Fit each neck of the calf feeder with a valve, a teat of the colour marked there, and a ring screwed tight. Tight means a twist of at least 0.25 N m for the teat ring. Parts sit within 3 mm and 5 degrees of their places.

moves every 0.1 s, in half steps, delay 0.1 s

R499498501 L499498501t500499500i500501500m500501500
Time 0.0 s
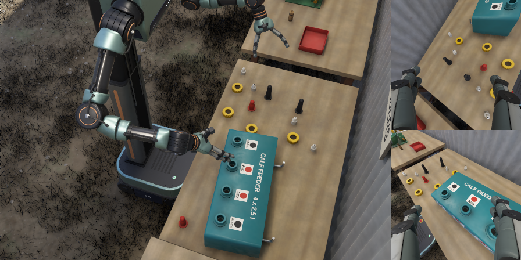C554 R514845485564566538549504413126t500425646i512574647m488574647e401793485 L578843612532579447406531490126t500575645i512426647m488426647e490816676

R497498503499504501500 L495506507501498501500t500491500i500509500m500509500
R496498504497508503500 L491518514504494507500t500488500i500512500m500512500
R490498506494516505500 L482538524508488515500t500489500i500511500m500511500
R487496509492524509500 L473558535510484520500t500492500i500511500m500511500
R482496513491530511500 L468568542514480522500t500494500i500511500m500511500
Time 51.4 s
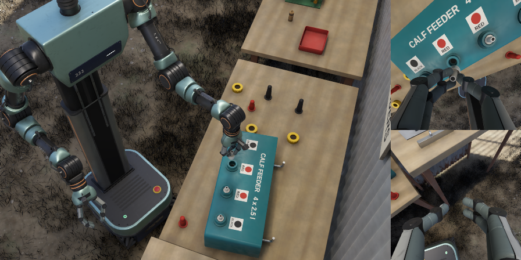C554 R396876421532576444413501451026t500478646i512521647m488521646e321815508 L526857483501600502423502436002t500509645i512487647m488493646e472806540

hold
hold
hold
hold
hold
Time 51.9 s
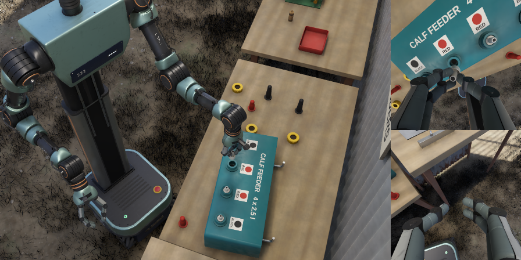C554 R396876422532576444413501451026t500478646i512521647m488521646e320815508 L526857483501600502423502436002t500509645i512487647m488493646e472806540

hold
L500510503
L498522504500500497500
L498530504500500494500
L500532503500500494500
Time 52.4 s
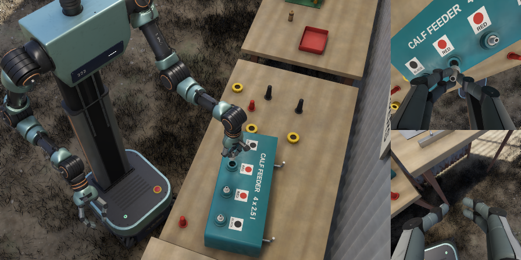C554 R396876421532576444413501451026t500478646i512521647m488521646e321815507 L527860483502600502423503436002t500509645i512487647m488493646e472806540

L501534504500500494500
L503534503500500494500
L500530503
L500524503i500514494m500502499
L500522503
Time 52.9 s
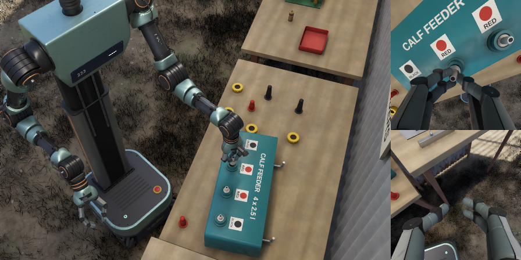C554 R396876421532576444413501451026t500478646i512521647m488521646e321815507 L527869483506600503423506436002t500509645i512487647m488493646e470807541

L500520503
L500524503
L500522503
L500512503
L500502500
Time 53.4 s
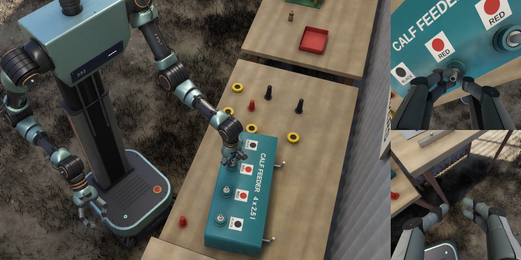C554 R396876421532576444413501451026t500478646i512521647m488521646e321815507 L527876484506600503423506436002t500509645i512487647m488493646e471807541

hold
hold
L500498503501502499500t500493497i500510496m500501500
Lt500498499i500504499
L501498501500502500500t500501500i500499500m500499500
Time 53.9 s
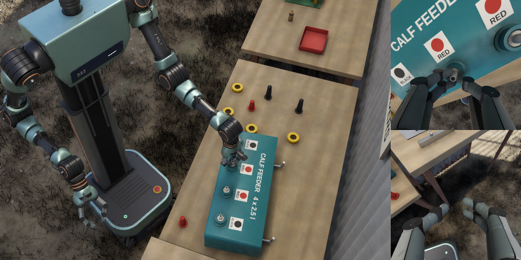C554 R396876421532576444413501451026t500478646i512521647m488521646e321815507 L527877483506600503423507436002t500509645i512487647m488493646e471807540

L501496501t500502500i500498500m500498500
L500488503t500503500i500497500m500496500
L499478501t500504500i500496500m500494500
L499474501t500511499i500490499m500486500
L497476503t500509500i500493500
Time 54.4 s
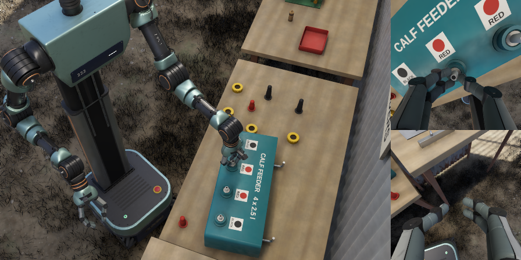C554 R396876421532576444413501451026t500478646i512521647m488521646e321815507 L528874483506600503423507437010t500513646i512483647m488490646e471807541

L497484503i500498500m500492501
hold
hold
hold
L502488511500496497500t500509500i500492500m500492500
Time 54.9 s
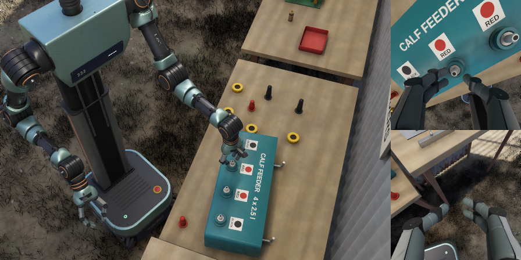C554 R396876421532576444413501451026t500478646i512521647m488521646e321815507 L527871484506600503423507437027t500522646i512478647m488479647e470807541

L506478524499492496500t500512500i500488500m500488500
L510466544498488491500
L515458565496484487500
L519458582497480484500
L524462596498476483500
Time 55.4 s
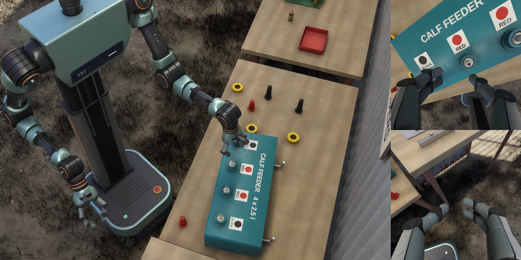C554 R396876421532576444413501451026t500478646i512521647m488521646e321815507 L530863494514599502431511429050t500533646i512467647m488467647e468812549

L525474601497476484500
L525488601494478484500
L525498601494480484500
L524506602494478484500
L524518602492478483500
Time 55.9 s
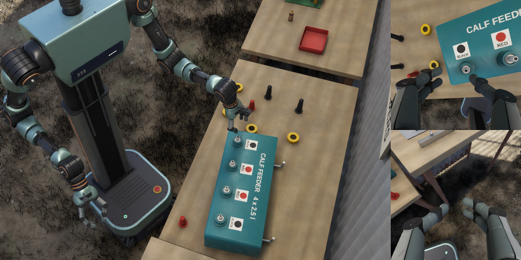C554 R396876421532576444413501451026t500478646i512521647m488521646e321815507 L538859522529596502449517415050t500534646i512467647m488467647e467818575

L525528601492478483500
L524536596491478484500
L522542593490480482500
L520550589490480482500
L521556586491480484500
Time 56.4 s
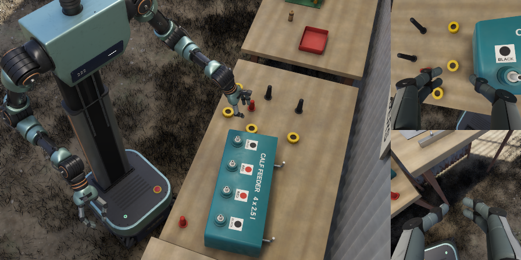C554 R397876422532576444413501451026t500478646i512521647m488521646e321815507 L545869548544590501471516406050t500534646i512467647m488467647e468813605

L519560585490480485500
L518560583488482484500
L519560585487482482500
L521558583487482482500
L518556580488482484500
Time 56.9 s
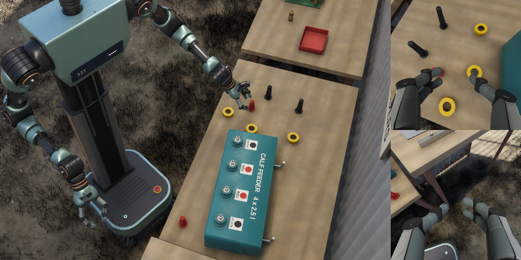C554 R396876422532576444413501451026t500478646i512521647m488521646e321815507 L551885571556583501490508401050t500534646i512467647m488467647e465806620

L516552572490484485500
L511538554491490490500
L507524534493494493500
L503510516
hold
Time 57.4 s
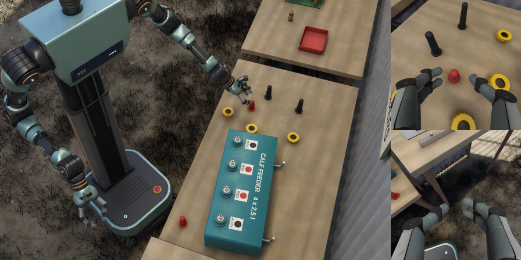C554 R396876422532576444413500451026t500478646i512521647m488521646e321815507 L555896586564577501501500400050t500534646i512467647m488467647e463806622

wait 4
L499498499
hold
hold
hold
L501508501500498500500t500499500i500501500m500501500
L504522502t500495499i500504499m500504499
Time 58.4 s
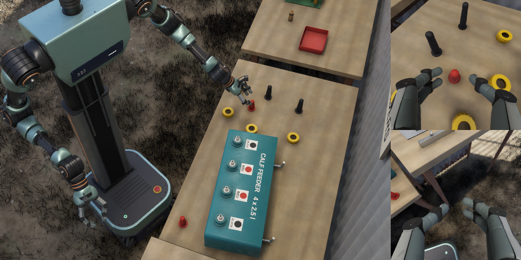C554 R396876422532576444413501451026t500478646i512521647m488521646e321815507 L555897586564577501501500400050t500534646i512467647m488467647e463806621

L508536500t500496500i500504500m500504500
L508544500t500498500i500502500m500502500
L510542499t500495499i500504499m500504499
L510538499t500498500i500501500m500501500
L508528500t500496499i500504499m500504499
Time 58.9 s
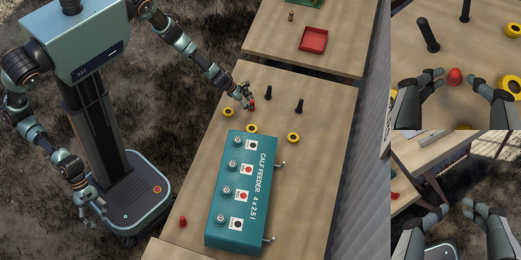C554 R396876422532576444413501451026t500478646i512521647m488521646e321815507 L558907586564577501502500400040t500528645i512471646m488471646e464811612

L504516502t500494501i500506501m500506501
L501506501t500489500i500511500m500511500
Lt500489500i500511500m500511500
Lt500495500i500511500m500511500
Lt500499500i500500499m500501500
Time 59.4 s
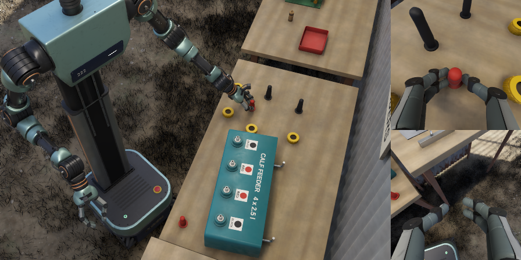C554 R396876422532576444413501451026t500478646i512521647m488521646e321815507 L559911586564577501502500400022t500519646i512481647m488481647e466813607

Lt500495498i500501499m500501499
Lt500493497i500501498m500502498
Lt500493497i500504499m500504498
Lt500494498i500505499m500505498
hold
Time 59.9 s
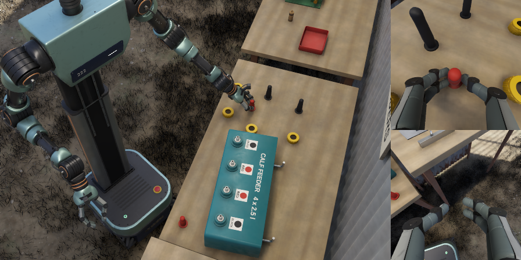C554 R397876422532576444413500451026t500478646i512521647m488521646e321815507 L559911586564577501502500400020t500518645i512481646m488481646e466813607

Lm500505499
L499496499
L499486499
L497472500500502500500
L495450488500508500500
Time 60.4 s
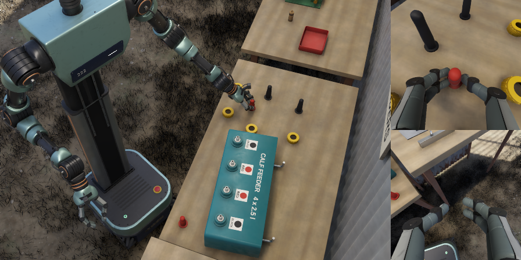C554 R397876422532576444413501451026t500478646i512521647m488521646e321815507 L559909586564577501502500400019t500517645i512482646m488481647e466813608

L490434471501514501500
L482428449500518503500
L475428433500520503500
L474430426501520504500
L475428423501520504500
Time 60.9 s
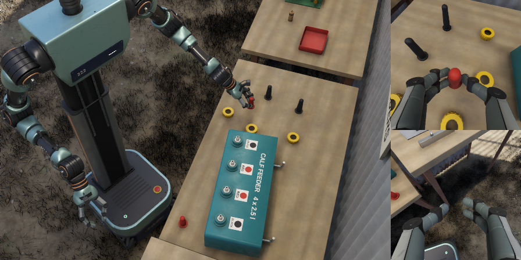C554 R396876422532576444413500451026t500478646i512521647m488521646e321815507 L555892574562578492487501401019t500517645i512482646m488482646e464807619

L474430426501520501500
L474430426500522500500
L476430425499522501500
L476428425499520501500
L475432423500518500500
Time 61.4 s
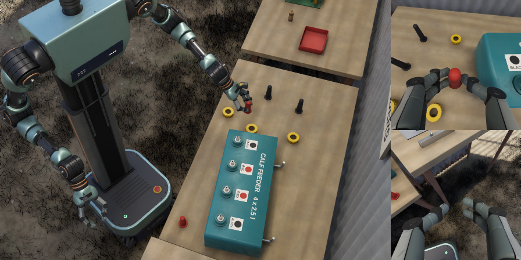C554 R396876422532576444413500451026t500478646i512521647m488521646e321815507 L548873553558579481468501405018t500517645i512482646m488482646e465805622

L473436419500518500500
L471444416500520500500
L470452412500522500500
L470470409500526500500
L469486402499528499500
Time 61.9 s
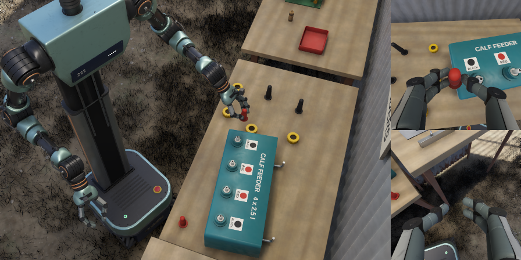C554 R396876422532576444413500451026t500478646i512521647m488521646e321815507 L541858530553579471450501413018t500517645i512482646m488482646e463811613

L469502402497526497500
L467512400497524497500
L466516402499520499500
L466518405499518499500
L470518412497518497500
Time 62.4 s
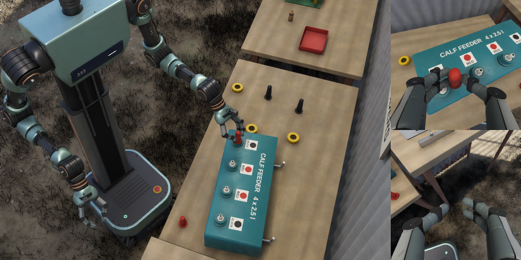C554 R396876421532576444413501451026t500478646i512521647m488521646e321815507 L533860502547578459433501426018t500517645i512482646m488482646e453821587

L473518419497516497500
L478514439499512499500
L486508464499508499500
L494502484
hold
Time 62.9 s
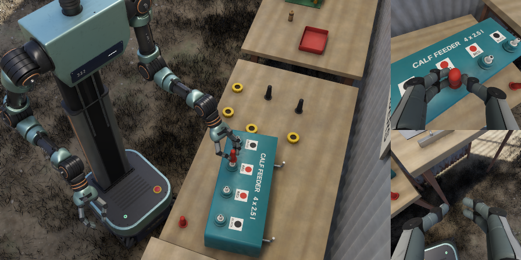C554 R396876421532576444413501451026t500478646i512521647m488521646e321815507 L527864484543577453425502434018t500517645i512482646m488482646e447822570

hold
hold
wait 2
L498500504
hold
hold
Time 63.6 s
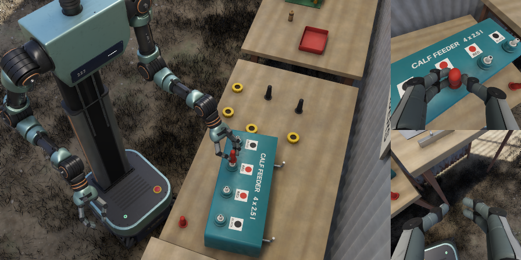C554 R396876421532576444413501451026t500478646i512521647m488521646e321815507 L527864484543577452425502434018t500517645i512482646m488482646e447822570

L500498503
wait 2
L500508500501500501500
L503518500501500504500
L503524500
L501524501
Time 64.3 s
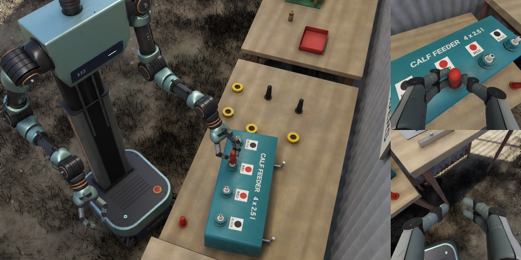C554 R396876421532576444413501451026t500478646i512521647m488521646e321815507 L527867485542578453425501434018t500517645i512482646m488482646e448822570

L499522501
L497522503
hold
L499502501
hold
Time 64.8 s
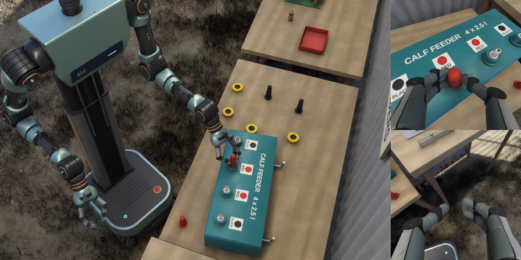C554 R396876421532576444413501451026t500478646i512521647m488521646e321815507 L528873485542578453425501434019t500518645i512482647m488482647e448822570

hold
hold
hold
L500498500501502499500t500497499i500502499m500502499
Lt500499500i500501500m500501500
Lt500501500i500499500m500499500
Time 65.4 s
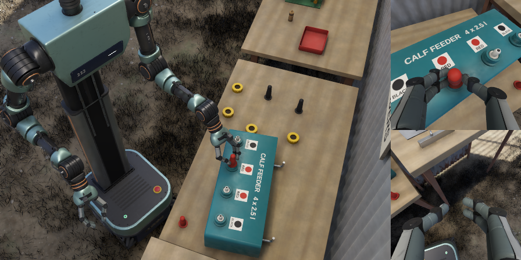C554 R396876421532576444413501451026t500478646i512521647m488521646e321815507 L527873485542578453424501435021t500518645i512481647m488481647e448822569

L497496503t500503500i500497500m500497500
L495488507t500504500i500496500m500496500
L491476511t500508500i500492500m500492500
L486464518t500508500i500493500m500492500
L483458520t500506500m500495500
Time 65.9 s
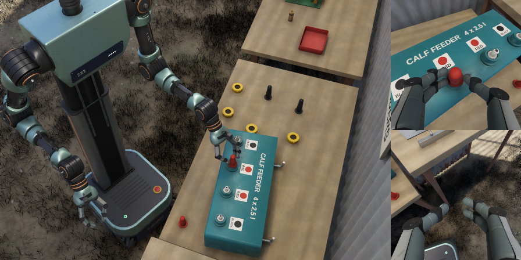C554 R396876421532576444413501451026t500478646i512521647m488521646e321815507 L527870485542578453424502435031t500524646i512476647m488476647e447822570

L485462516
L489472512
L495486507t500501500
hold
hold
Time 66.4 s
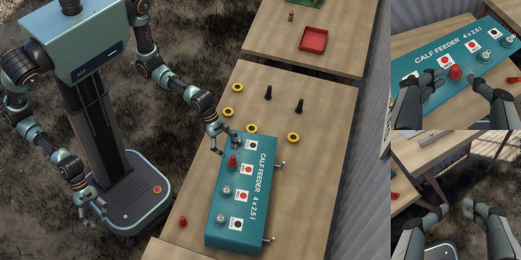C554 R396876421532576444413501451026t500478646i512521647m488521646e321815507 L524862489542578453424502435041t500530646i512472647m488472647e445823574

L499498501
hold
hold
L499496501
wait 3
R508484500500496500500t500492500i500508500m500508501 L488498513
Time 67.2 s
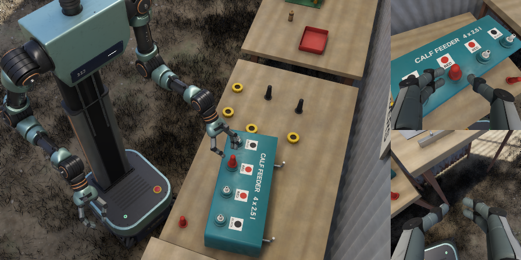C554 R396876421532576444413501451026t500478646i512521647m488521646e321815507 L524862489542578453424502435042t500530646i512472647m488472647e444823574

R518464500501490501500t500488500i500512500m500512501 L474498528
R531442496503484503500m500510500 L456498550499498499500
R541426495503480503500 L445496565497496500500
R548416494503476503500 L435496577497496500500
R548420494505476503500 L433496578497496500500
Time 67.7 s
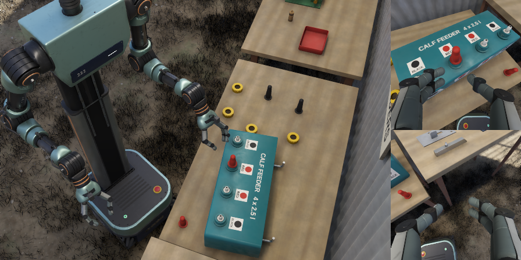C554 R405863420537578450420500440049t500466646i512532647m488532647e322816503 L513862500543577453425501434042t500530646i512472647m488472647e436823583

R537438496504482502500m500501500 L436498573497496500500
R524458497501488501500 L442498568499496499500
R511478498 L454498554
L470498535499498501500
L485498516
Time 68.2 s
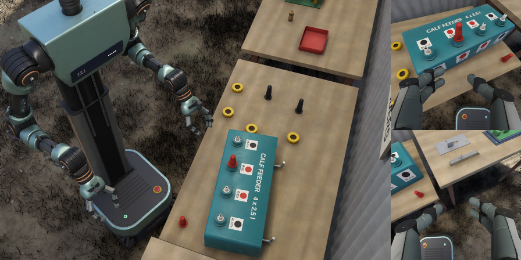C554 R412851419542580456428500431050t500466646i512533647m488533647e327818494 L498861517545576453427500431042t500530646i512472647m488472647e419816602

L497498505
hold
L500500500
hold
B501502505
